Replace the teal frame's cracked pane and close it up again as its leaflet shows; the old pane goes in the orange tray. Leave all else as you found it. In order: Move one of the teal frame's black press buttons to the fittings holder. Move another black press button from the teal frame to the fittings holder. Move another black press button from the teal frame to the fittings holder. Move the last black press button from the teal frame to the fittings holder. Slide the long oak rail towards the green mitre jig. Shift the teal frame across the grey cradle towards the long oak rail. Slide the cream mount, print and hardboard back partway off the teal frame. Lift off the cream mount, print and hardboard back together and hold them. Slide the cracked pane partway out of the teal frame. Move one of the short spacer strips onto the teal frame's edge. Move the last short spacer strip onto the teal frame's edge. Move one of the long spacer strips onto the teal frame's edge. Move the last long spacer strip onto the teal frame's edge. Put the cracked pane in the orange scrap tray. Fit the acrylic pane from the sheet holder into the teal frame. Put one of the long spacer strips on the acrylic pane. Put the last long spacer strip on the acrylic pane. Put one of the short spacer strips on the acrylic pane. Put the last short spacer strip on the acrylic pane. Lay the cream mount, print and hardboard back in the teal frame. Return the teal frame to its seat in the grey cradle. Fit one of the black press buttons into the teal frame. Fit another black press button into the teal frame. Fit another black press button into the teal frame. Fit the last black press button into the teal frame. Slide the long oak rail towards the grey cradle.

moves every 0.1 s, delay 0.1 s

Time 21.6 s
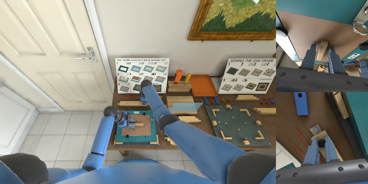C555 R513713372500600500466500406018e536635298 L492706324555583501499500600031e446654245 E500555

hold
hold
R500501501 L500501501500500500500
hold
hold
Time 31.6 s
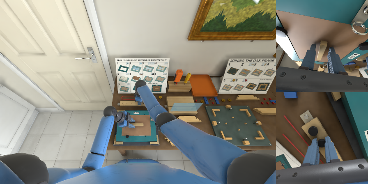C555 R504713371500600501466501406019e532632299 L492706324555583501500500600031e446654245 E500555

R500504500
hold
R500503500
hold
R500502500
hold
R500500501 L500500501
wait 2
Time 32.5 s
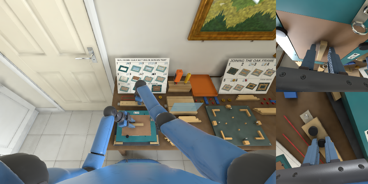C555 R504713371500600501466501406019e532632299 L492706324555583500500500600031e446654245 E500555

hold
hold
R500500500500500500512 L500500500
hold
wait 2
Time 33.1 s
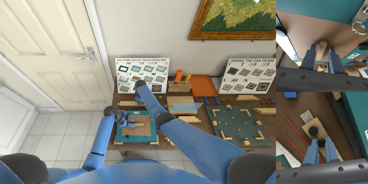C555 R504713371500600501466500406031e532632299 L492706323555583500499500600031e446654244 E500555

R500493499 L496494499
R500481497 L489483498
R499478488501498503500 L485482492499497505500
R498484473502494509500 L487491482497491515500
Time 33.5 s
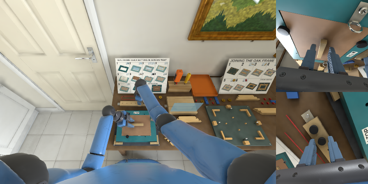C555 R504707369499600501467501406031e534636294 L488701322554584501499500600031e446654242 E500555

R499490460502491514500 L490500473496487523500
R499492453502490517500 L492504467495485526500
R498494450502490518500 L492505466495485526500
R498494450503490517500 L491505469496485525500
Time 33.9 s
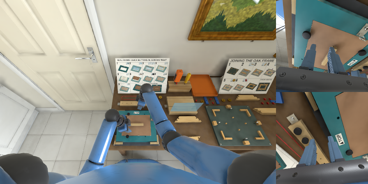C555 R503703355481598503478498403031e541646278 L484701312527596503481503598031e443654235 E500555

R498494450503490517500 L493503478497489519500
R497494450502489518500 L497501490498495508500
R497497457502490516500
R499503468501493511500
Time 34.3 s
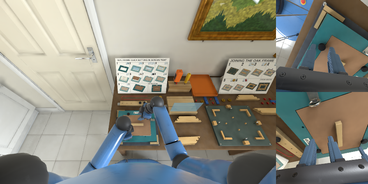C555 R502700330453588501496499400031e552654250 L482702303500600501465499594031e441653234 E500555

R500510481500496507500 L500500500
R499516493
R500518498
R500514500
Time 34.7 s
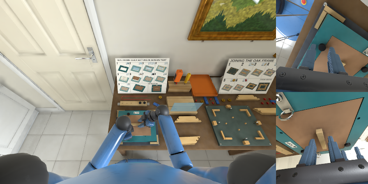C555 R502705323445584499501500400031e553654246 L482702303500600500465500594031e441653234 E500555

R500509500
hold
hold
hold
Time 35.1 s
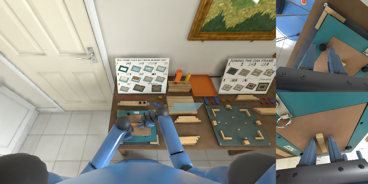C555 R502706324445583500501500400031e553654247 L482702303500600501465500594031e441653235 E500555

hold
hold
L500500502
hold
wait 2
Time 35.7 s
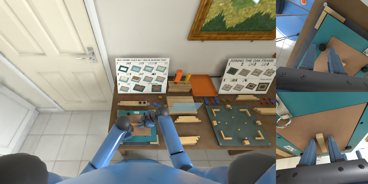C555 R502706324445583500501500400031e553654247 L482702303500600500465500594031e441653235 E500555

L501511502
L501520502
L500515502
hold
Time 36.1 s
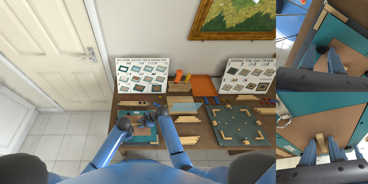C555 R502706324445583500501500400031e553654247 L482708303500600500465500594032e441653235 E500555

hold
L500502502500500501468
hold
L500502501500500500500
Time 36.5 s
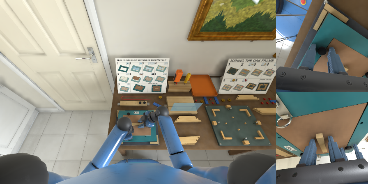C555 R502706324445583500501500400031e553654247 L482708304500600500465500594032e441653236 E500555

hold
L499502502
hold
hold
L500498502
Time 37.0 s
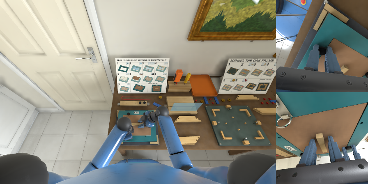C555 R502706324445583500501500400031e553654247 L482708303500600500465500594019e441653235 E500555

L500493502
L500488501
L500485503
L498485511
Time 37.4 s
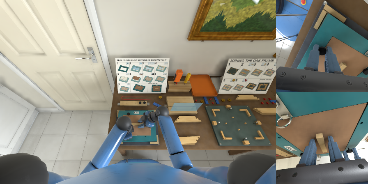C555 R502706324445583500501500400031e553654247 L482703304500600500465500594019e441653236 E500555

L496486522
L494492535
L492498545
L490500548
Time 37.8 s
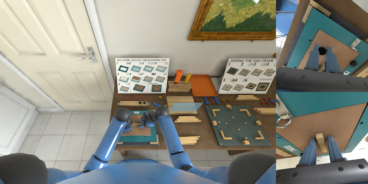C555 R502706324445583500501500400031e553654247 L480699315500600500465500594019e445654242 E500555

L490500549
L490500549
L491500548
L491500548
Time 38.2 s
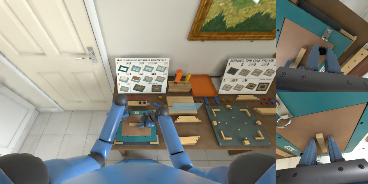C555 R502706324445583500501500400031e553654247 L475699339500600500465500594019e452652264 E500555

L490500549
L490500549
L491501547
L491503545
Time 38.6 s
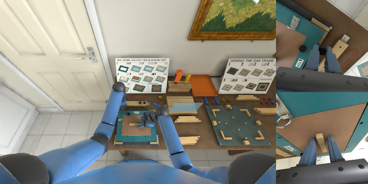C555 R502706324445583500501500400031e553654247 L471699357500600500465500594019e454647278 E500555

L492506539
L496515524
L499522508
L500516501
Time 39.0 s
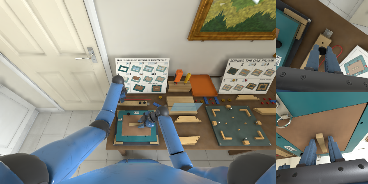C555 R502706324445583499501500400031e553654247 L468703371500600500465500594019e454639292 E500555

hold
hold
hold
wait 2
L500502501
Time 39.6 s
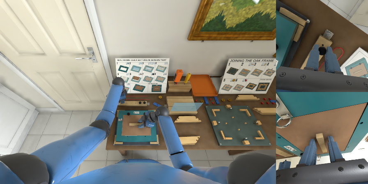C555 R502706324445583500501500400031e553654247 L468706371500600500465500594019e454639292 E500555

hold
hold
hold
L500509501
L500517501
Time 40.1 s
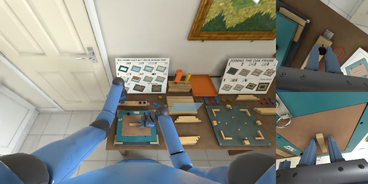C555 R502706324445583500501500400031e553654247 L468707371500600500465500594019e454639293 E500555

L500516502
L500511502
L500506501
L500505500
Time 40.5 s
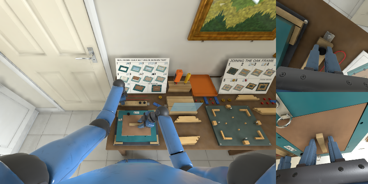C555 R502706324445583500501500400031e553654247 L468712371500600501465499594019e455639294 E500555

hold
hold
L500501500499500500512
hold
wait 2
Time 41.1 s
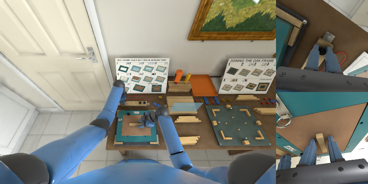C555 R502706324445583500501500400031e553654247 L468713371500600500465500594019e455638294 E500555

hold
hold
L500498501
L500488501
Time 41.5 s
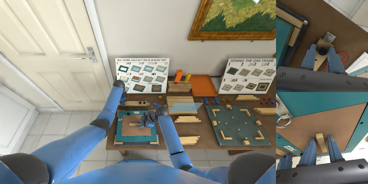C555 R502706324445583500501500400031e553654247 L468713371500600500465500594031e455638294 E500555

L501479500
L504478494
L508483486
L513491475
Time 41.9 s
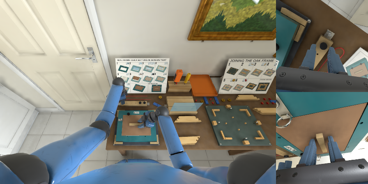C555 R502706324445583500501500400031e553654247 L469705369500600500465500594031e455640291 E500555

L518498465
L521502461
L520502462
L516502469
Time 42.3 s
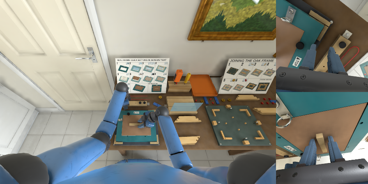C555 R502706324445583500501500400031e553654247 L477702353500600500465500594031e455648274 E500555

L512501478
L506501488
hold
hold
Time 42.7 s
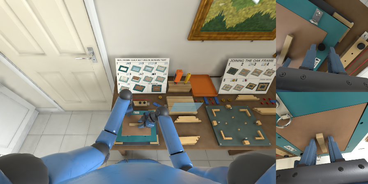C555 R502706324445583500501500400031e553654247 L481702344500600500465500594031e455650269 E500555

L500501502
L500503502
L500512502
L500519502
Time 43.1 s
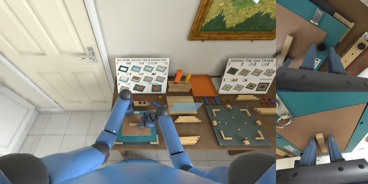C555 R502706324445583500501500400031e553654247 L481704344500600500465500594031e455650269 E500555

L500514501
hold
hold
L500503501500500500469
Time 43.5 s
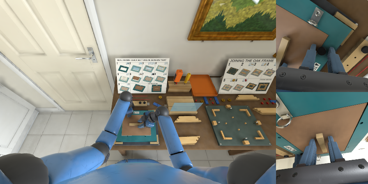C555 R502706324445583500501500400031e553654247 L481708344500600500465500594031e455650270 E500555

hold
hold
hold
hold
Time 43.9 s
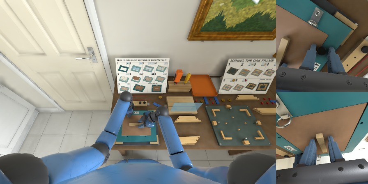C555 R502706324445583500501500400031e553654247 L481708345500600501465499594025e455650269 E500555

hold
L500500502
L500497502
L500490502
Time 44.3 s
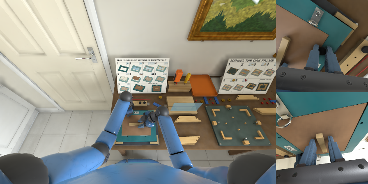C555 R502706324445583500501500400031e553654247 L482707344500600500465500594019e455650269 E500555

L500485502
L498487511
L495496527
L493504540
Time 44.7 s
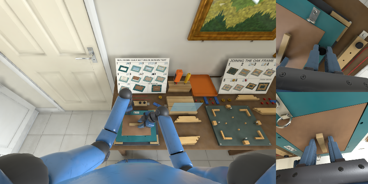C555 R502706324445583500501500400031e553654247 L480702350500600500465500594019e456648275 E500555

L492509547
L493509545
L494508537
L496505525
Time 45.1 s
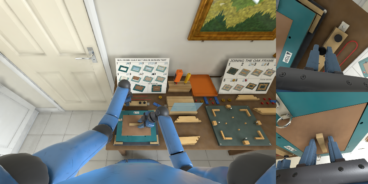C555 R502706324445583500501500400031e553654247 L477706368500600499465500594019e458639291 E500555

L498502511
L499501503
hold
hold
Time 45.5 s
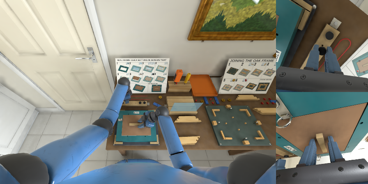C555 R502706324445583500501500400031e553654247 L476706371500600500465500594019e458638294 E500555

L501509502
L501517502
L500516502
L500511501
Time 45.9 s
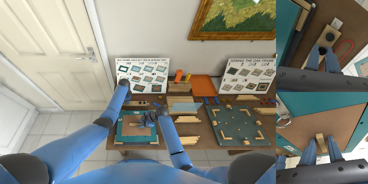C555 R502706324445583500501500400031e553654247 L477711371500600500465500594019e458637295 E500555

L500506501
hold
hold
L500501501500500500512
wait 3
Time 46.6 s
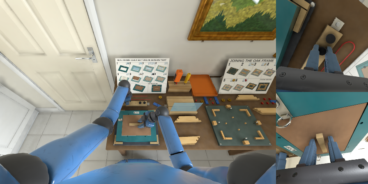C555 R502706324445583500501500400031e553654247 L477713371500600501465499594019e458637295 E500555

hold
hold
R501507500 L500498501
R507497500 L498487501
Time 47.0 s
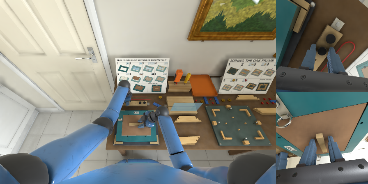C555 R502706324445583500501500400031e553654247 L477713371500600500465500594031e458637295 E500555

R512485501 L494476502499498500500
R506470504501500498500 L482475501499488500500
R499462506501500496500 L468479500500478500500
R494458508500499495500 L457482499500472500500
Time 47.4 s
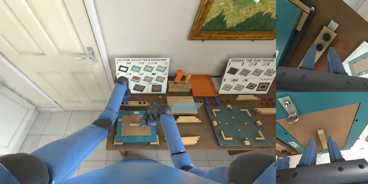C555 R504697324447585500501500400031e553654247 L471703371500600500453500588031e454639292 E500555

R495459510500499493500 L451483500500469500500
R512474514501499488500 L450484501500468500500
R530493516501499484500 L453483502500469500500
R539511514501499484500 L462485501499474500500
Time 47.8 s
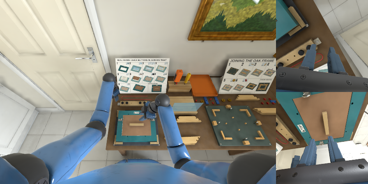C555 R506683329457590500502501400031e551653255 L453696371500600500422500562031e449640291 E500555

R541524510501498485500 L472489500499480500500
R536525508501499487500 L485494500500489501500
R528520506501499490500 L495498500
R515511503
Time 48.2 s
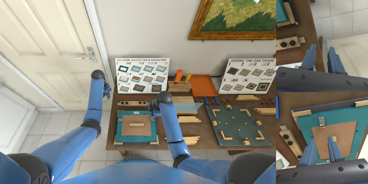C555 R523692334480598501504502400031e551653257 L439691371500600500406500535031e443640292 E500555

R505504500500500498500
hold
hold
L500500499
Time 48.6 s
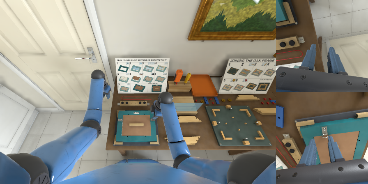C555 R526694334483599501505502400031e551653257 L439691371500600500406500535031e443640292 E500555

hold
B498499500
B491494500
B482488500
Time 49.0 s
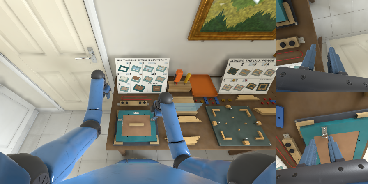C555 R526694334483599501505502400031e551653257 L439691371500600500406500535031e444640291 E500555

B473483500
B465478500
B459474500
B456472500
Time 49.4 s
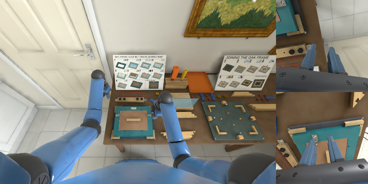C555 R526694334483599501505502400031e553653254 L439692371500600500406500535031e445640289 E500555

R500500500 B455471500
B455471500
B457472500
B461475500
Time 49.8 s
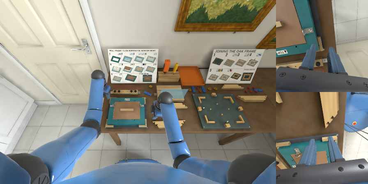C555 R526694334483599501505502400031e553653255 L439691371500600500406500535031e445640289 E500555

B467479500
B474484500
B483489500
B492495500
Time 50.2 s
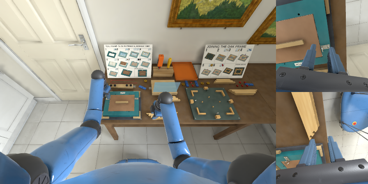C555 R526693335483599502505503400031e551653258 L439691372500600500406500535031e443640292 E500555

hold
hold
hold
hold
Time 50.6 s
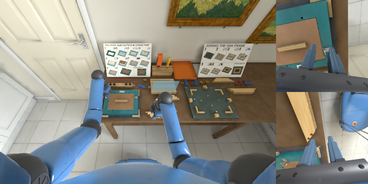C555 R526694334483599501505502400031e552653256 L439692371500600500406500535031e444640291 E500555

hold
R512506505500500497537 L488507498500489500469
R523513513500500494500 L476517497500478500500
R530517518499500492500 L472520497500476500500
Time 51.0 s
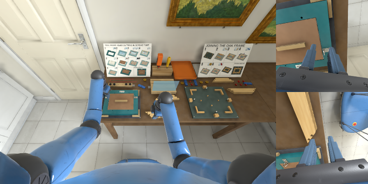C555 R529696337486599501505502400031e551653260 L435694371500600500403500524031e441640292 E500555

R534519519499500491500 L475517498501479500500
R531517516500500492500 L486509499501488500500
R524513512500500494500 L496502499500496500500
R514506506
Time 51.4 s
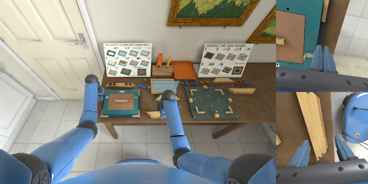C555 R543703344498600500505500400068e552651265 L427700369500600500400500499000e439640290 E500555

hold
hold
R499500500500500499500
hold
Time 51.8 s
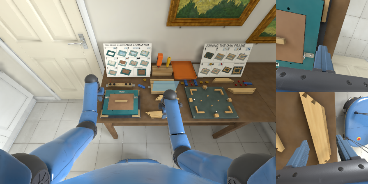C555 R545704345499600500505500400068e552651265 L427700370500600500400500499000e439640291 E500555

hold
hold
hold
L500499499
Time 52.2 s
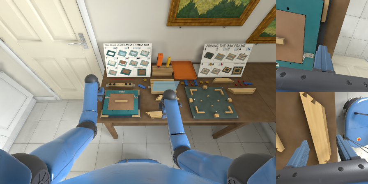C555 R545704345500600500505500400068e552651265 L427700370500600500400500499000e439640290 E500555

hold
L500499499
L500499499
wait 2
R502511504500500500492
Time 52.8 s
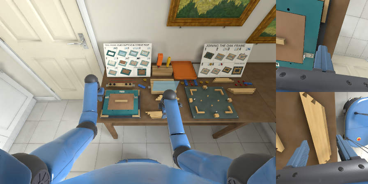C555 R545704345500600500505500400068e552651265 L427699369500600500400500499000e439640290 E500555

R503522507
R502523505
R501519502
R501510500501501500500
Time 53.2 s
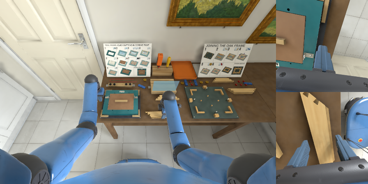C555 R546713347500600500505500400060e552651267 L427699369500600500400500499000e439640290 E500555

hold
hold
hold
hold
